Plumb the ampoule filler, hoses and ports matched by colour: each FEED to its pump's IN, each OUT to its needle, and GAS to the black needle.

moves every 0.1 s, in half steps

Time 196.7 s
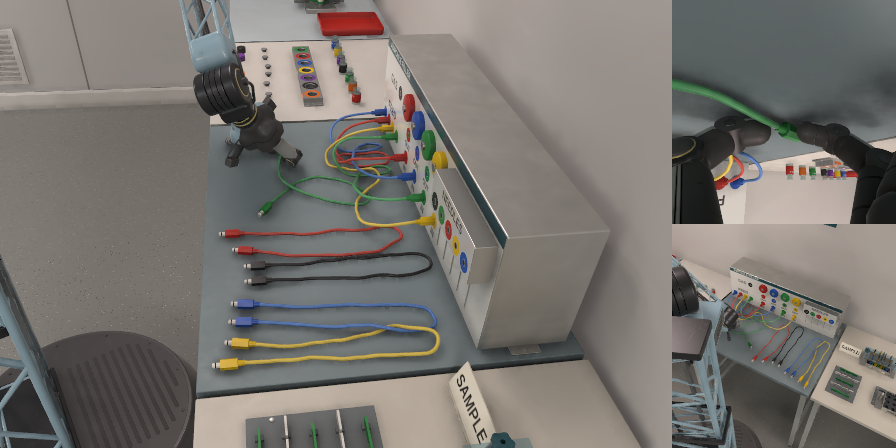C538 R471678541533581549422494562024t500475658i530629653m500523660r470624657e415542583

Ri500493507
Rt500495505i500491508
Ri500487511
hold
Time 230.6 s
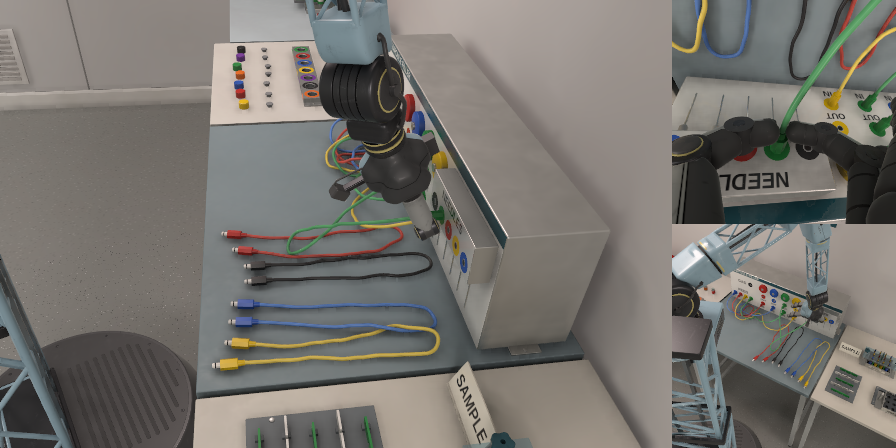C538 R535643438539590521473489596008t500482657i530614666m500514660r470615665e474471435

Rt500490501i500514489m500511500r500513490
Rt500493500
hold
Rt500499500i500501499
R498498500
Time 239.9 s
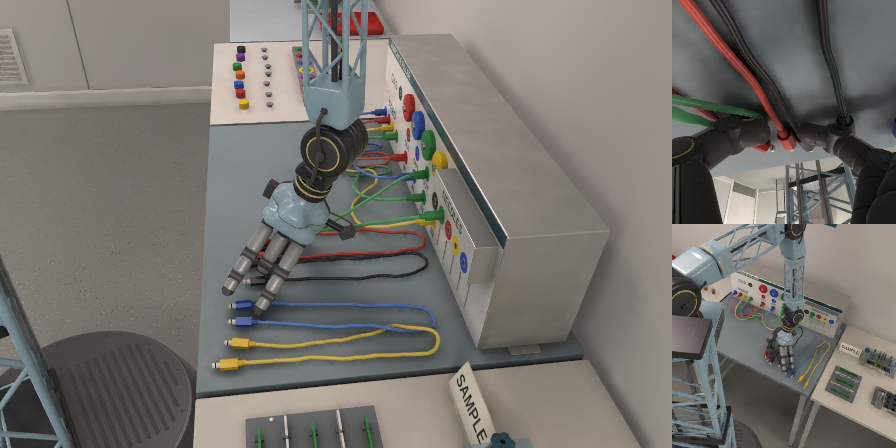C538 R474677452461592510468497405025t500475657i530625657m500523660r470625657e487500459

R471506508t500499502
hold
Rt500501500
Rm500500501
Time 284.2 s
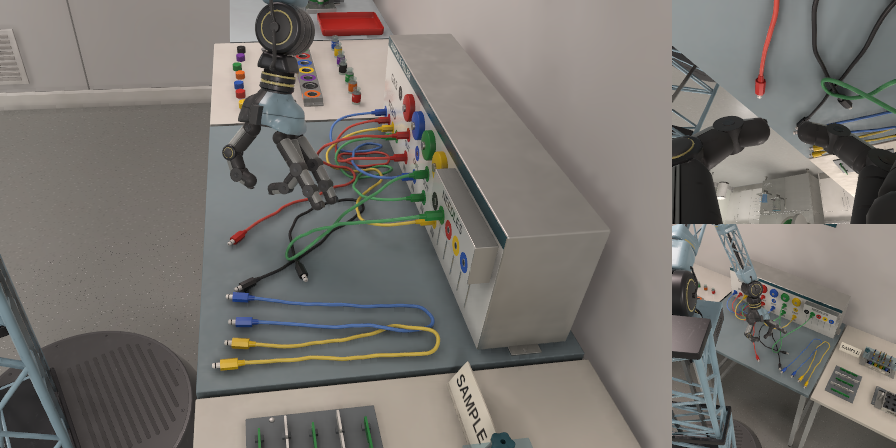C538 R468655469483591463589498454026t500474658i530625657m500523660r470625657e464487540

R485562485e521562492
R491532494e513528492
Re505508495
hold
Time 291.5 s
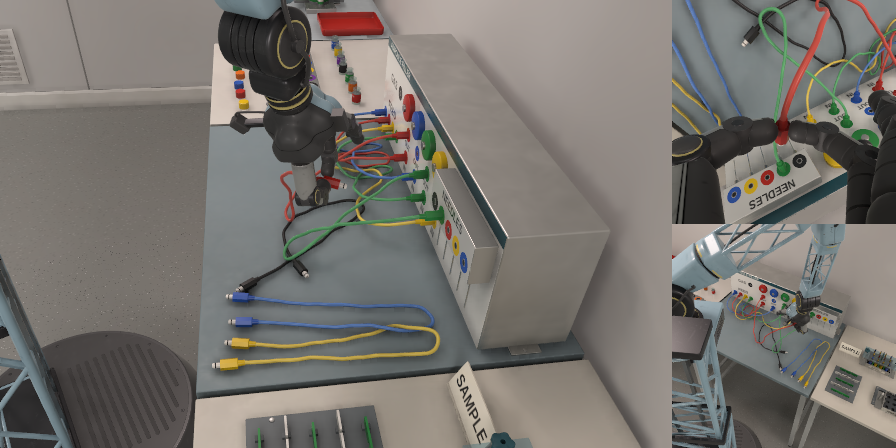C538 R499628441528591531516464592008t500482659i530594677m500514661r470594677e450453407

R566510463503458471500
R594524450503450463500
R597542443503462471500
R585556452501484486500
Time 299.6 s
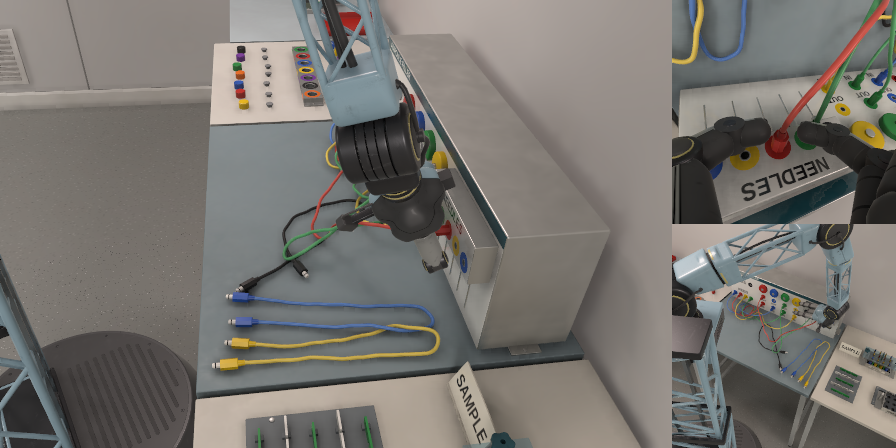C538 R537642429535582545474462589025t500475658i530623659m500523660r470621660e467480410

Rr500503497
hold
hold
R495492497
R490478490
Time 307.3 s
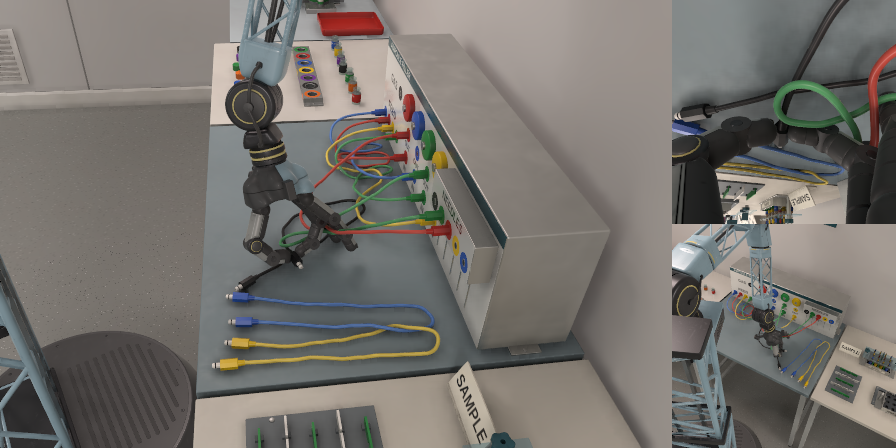C538 R483672448523592470586495550009t500481658i530600675m500513660r470597675e485498498

R421462511t500516491m500475484e494474503
R421440525500496502500t500519489m500472481e486454513
R434416539500488502500t500521487m500468477r500498501e476426525
R455400551503480504500t500523485i500498501m500465473
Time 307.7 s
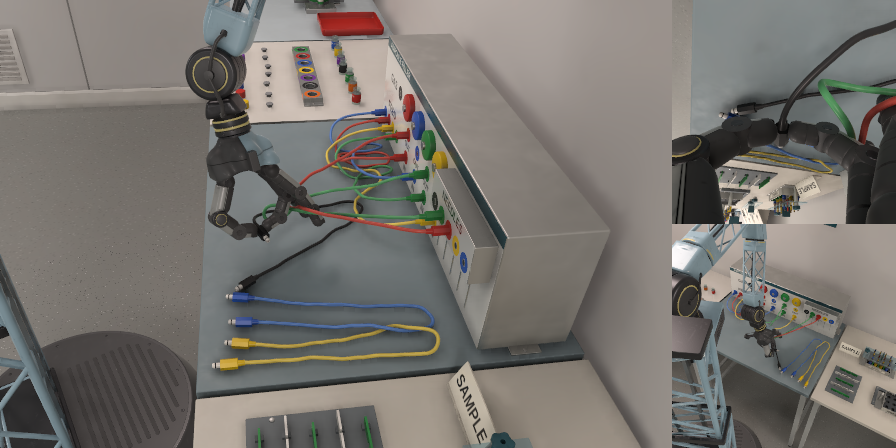C538 R468659453524593471584495553009t500482658i530601674m500514660r470596676e482487500

R468396557503470506500t500524484m500464471
R486400564505464505500i500498501m500463471
R498408578505458505500
R513428593505452503500
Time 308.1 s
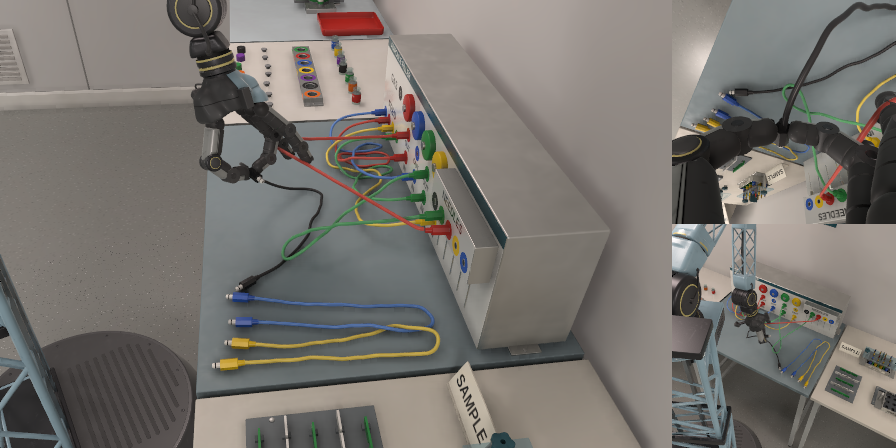C538 R467638465527594480571495570009t500482658i530599675m500514660r470596676e471462506

R529452611504444501500
R543472618506438499500
R551482619506436499500i500505497
R553486618506436497500i500509495e480478514
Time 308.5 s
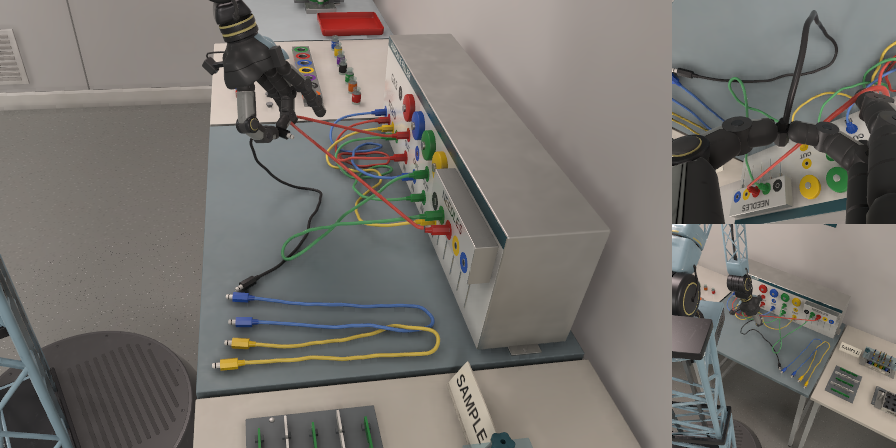C538 R478631486532594492543493590008t500482658i530578683m500514660r470595676e461452515

R552488623505436495500
R554488622505438493500
R559488619507442493500
R570492603506452491500
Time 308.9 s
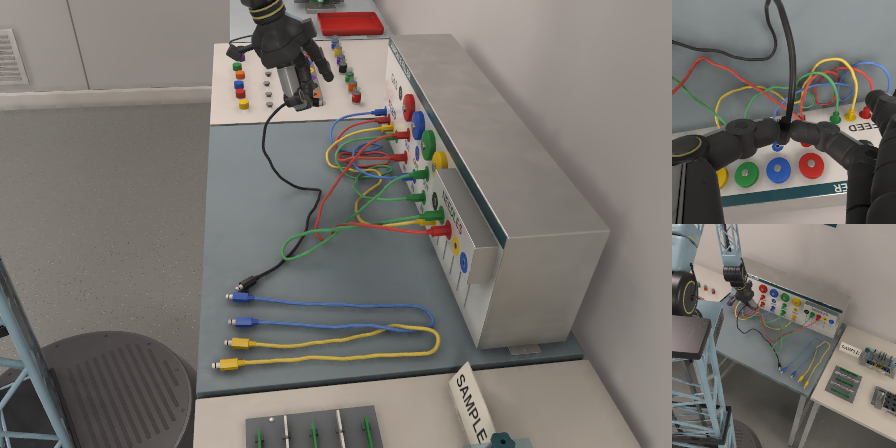C538 R490628513536593508503490599007t500485659i530593677m500515662r470595676e457450520

R575498596504460489500t500521481m500461467
R574512594502468491500t500519484m500462468
R574530592502476491500t500521484m500464470r500499500
R573546576501486494500t500523484m500462468
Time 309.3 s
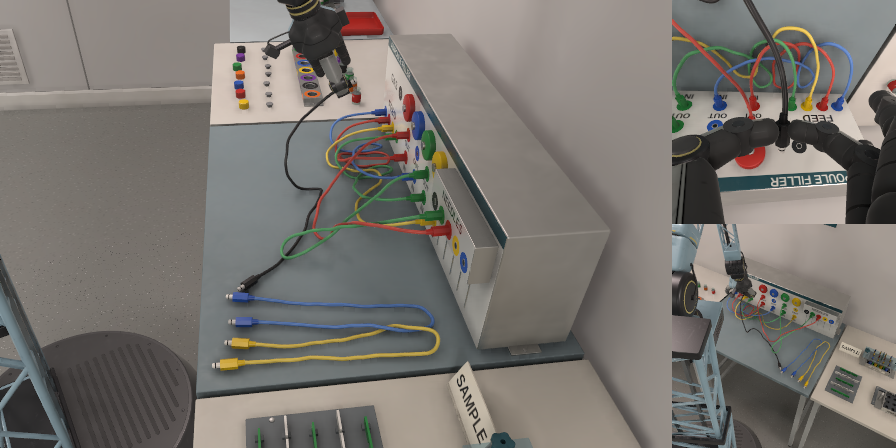C538 R506631533539590519478489597008t500483658i530594676m500514662r470595676e459455524

R567552563502494498500
R550546550t500524483
R535532532
R519518515
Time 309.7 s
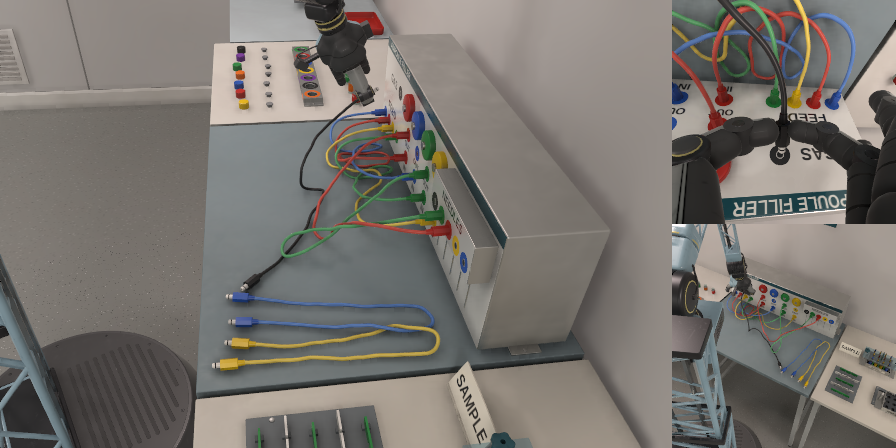C538 R518641544539590520476489596008t500483658i530594676m500514662r470594676e463466529

R507506505
Rt500521485i500497501m500467473r500498501
Rt500518488i500492503m500471478r500493503
Rt500514491m500476483r500492503
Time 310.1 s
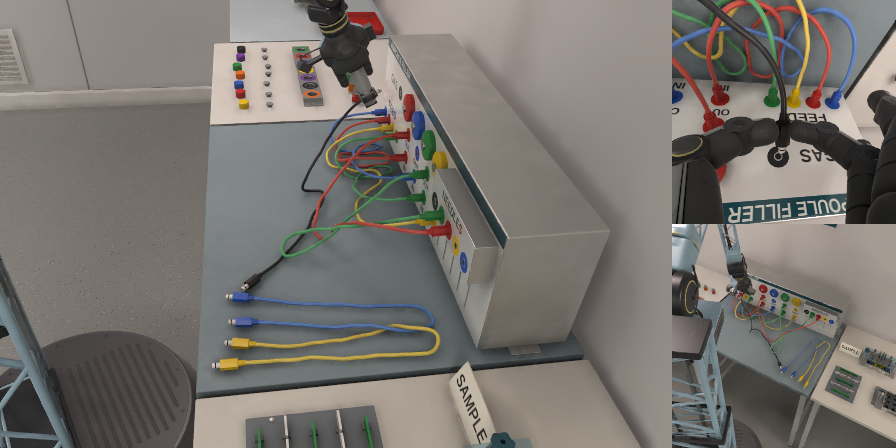C538 R519642544539590520476489596008t500483658i530592677m500514662r470592677e463467529

Rt500512493i500497502m500480487r500496502
Ri500502500r500502499
Rt500512492i500505498r500505498
hold
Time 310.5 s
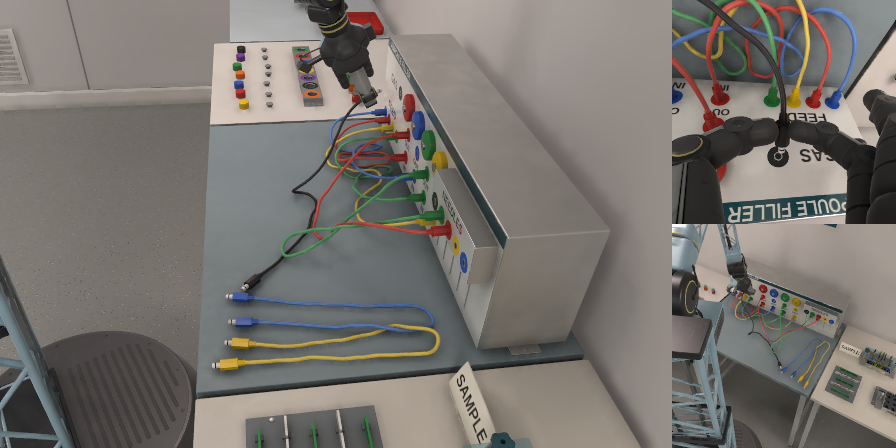C538 R519642544539590520476489596008t500482659i530590678m500514662r470590678e463467529

Ri500504498r500504499
hold
hold
hold
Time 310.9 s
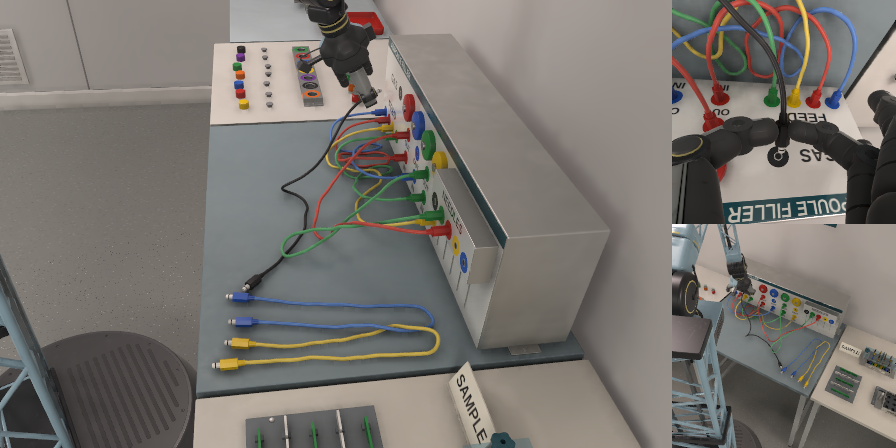C538 R519642544539590520476489596008t500482658i530593677m500514662r470594677e463467529

hold
hold
hold
hold
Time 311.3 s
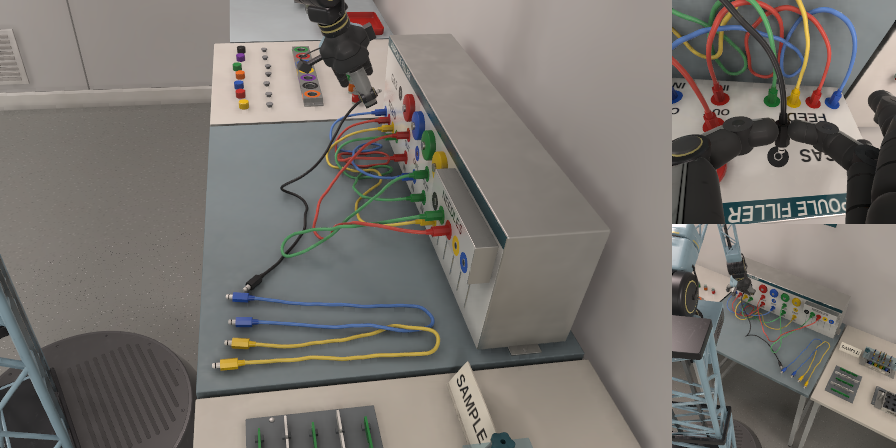C538 R519642544539590520476489596008t500482658i530594676m500514662r470594677e463467529

hold
hold
hold
hold
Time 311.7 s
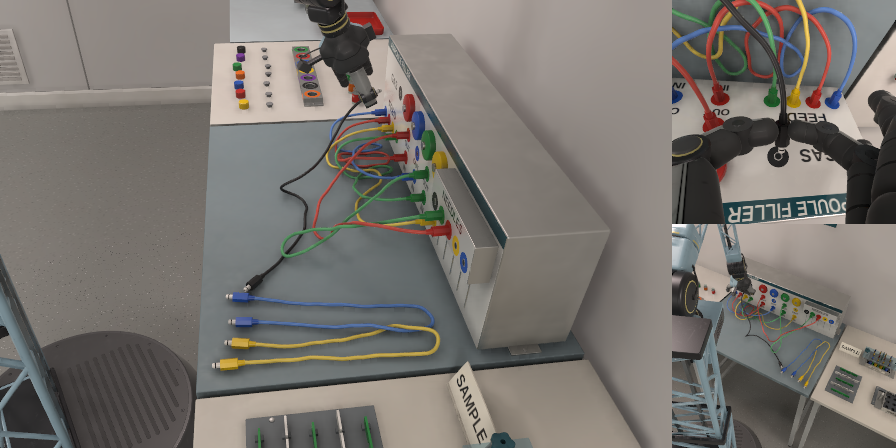C538 R519642544539590520476489596008t500482658i530594676m500514662r470594677e463467529

hold
hold
hold
hold
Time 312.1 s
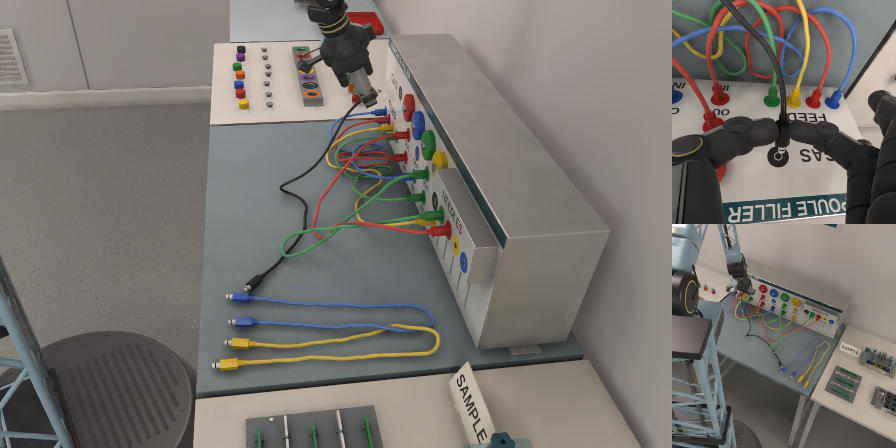C538 R519642544539590520476489596008t500482658i530594676m500514662r470594677e463467529

hold
hold
R481496497
R458494496500498500500e487488508
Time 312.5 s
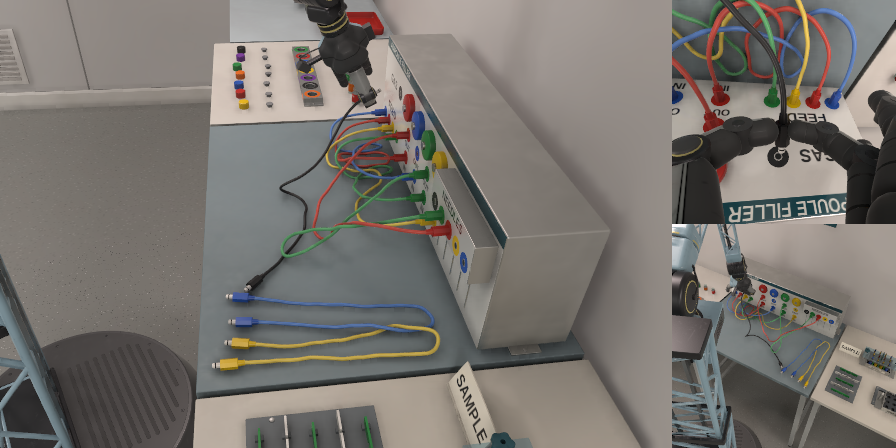C538 R517641544539590520476489596008t500482658i530594676m500514662r470594677e463467529

R432496494496486501500e485484509
R415502494493472503500e487486508
R407514495491454506500t500514491i500501500m500479486r500501499e496496503
R406524499489438506500t500516489m500475483e506506497
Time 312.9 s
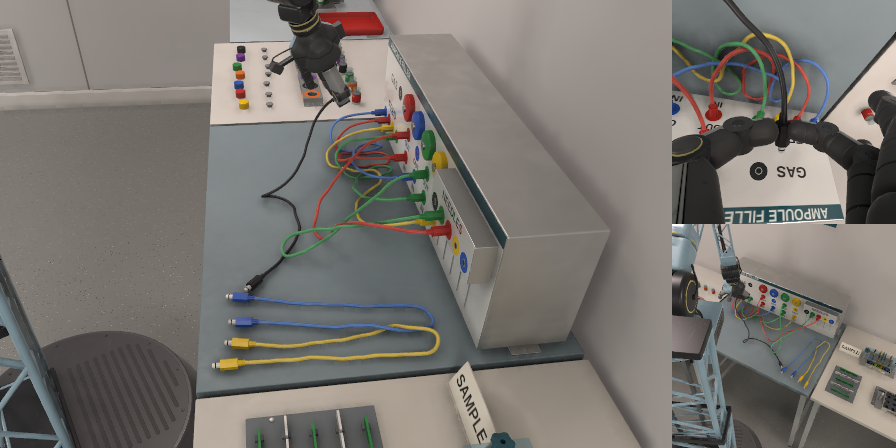C538 R500642543533591524456493590008t500482658i530594676m500514662r470594677e460464531

R405530504491428506500t500518488m500472480e514516489
R407534505495422505500t500520485m500469476e520524488
R409542503499418504500t500522484m500466473e526538489
R417552503502416502500t500524481m500463469e529552492
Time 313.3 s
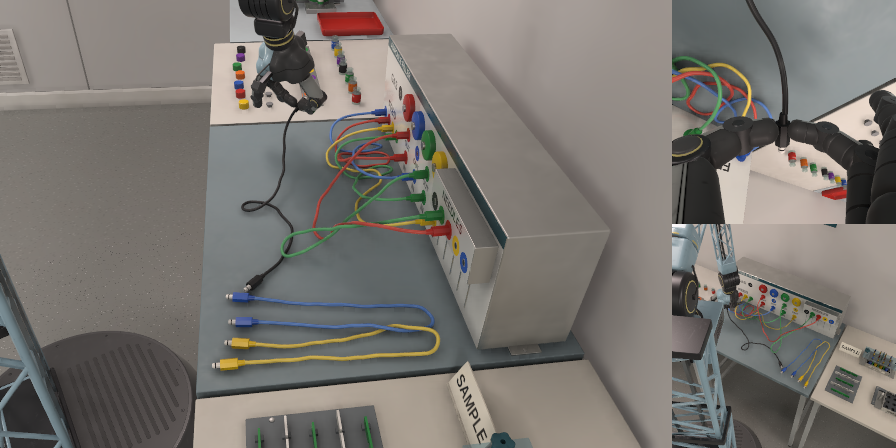C538 R479649544514593533414495551008t500482658i530595676m500514662r470595676e463470531

R437570502506420501500
R462586501508428499500
R482594499510442498500t500524482
R494590499510456498500
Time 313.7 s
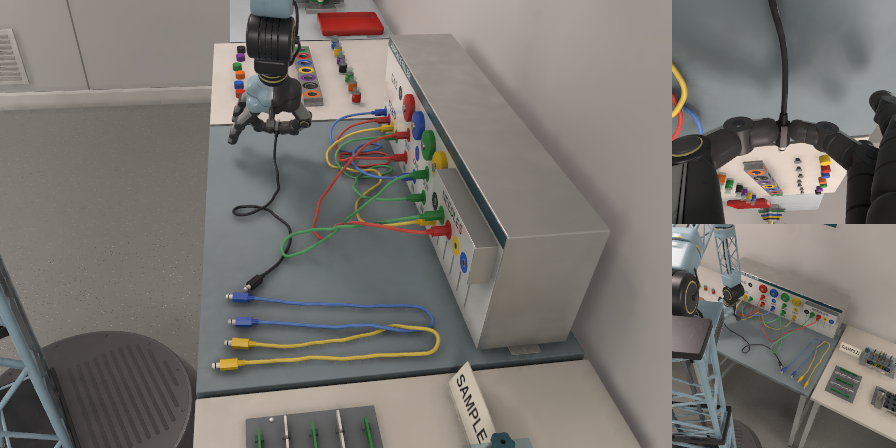C538 R469667545495591540400495500008t500483658i530595676m500514662r470595676e470489531

R500568498506476499500
R500544500
R500528498t500523483m500462467
hold
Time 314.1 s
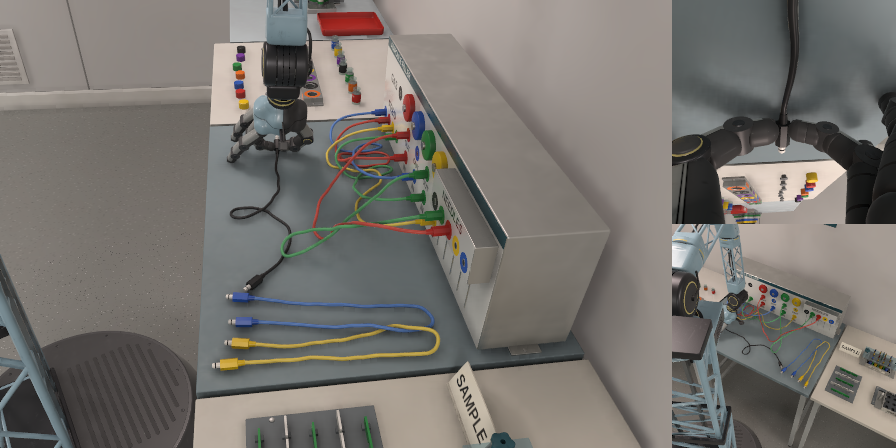C538 R469676545488591541401491489008t500483658i530602672m500514662r470595676e474498528

hold
hold
Rt500518488i500494503m500469477
Rt500507497i500498501m500488494
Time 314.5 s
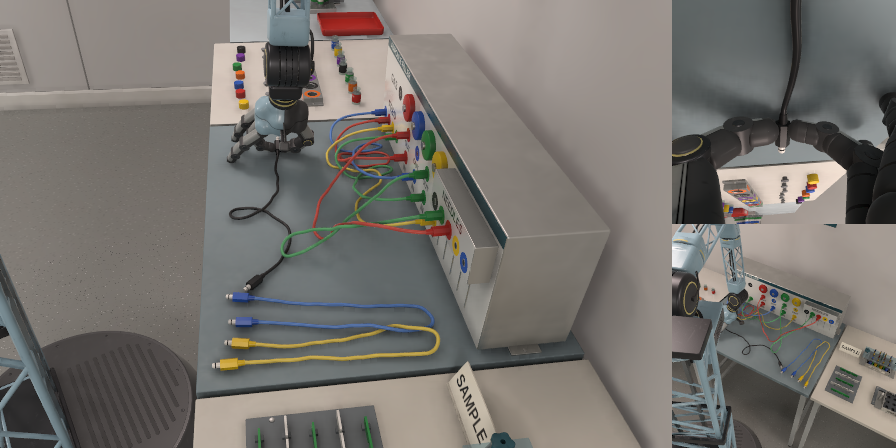C538 R469676545487591540401490490008t500483658i530603672m500514662r470595676e474498528

R494514499t500499500i500501500m500499500
R494514499i500500501m500501500
Rt500499499i500498501
Rt500498500m500502500
